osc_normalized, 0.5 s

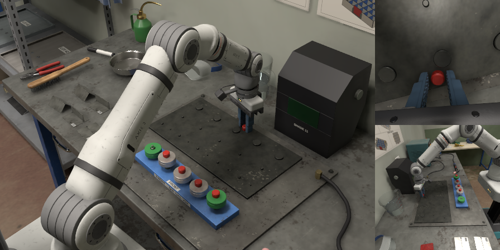R 704 84 933, 0 0 -100, 29 96 0, 26. Base. Camera -208 -612 1823, 55 57 -61, 69 -72 -5

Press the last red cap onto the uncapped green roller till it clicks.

[0.002, 0.000, 0.079, 0.000, 0.001, 0.007, 1.00, 0.000, 0.000, 0.000]
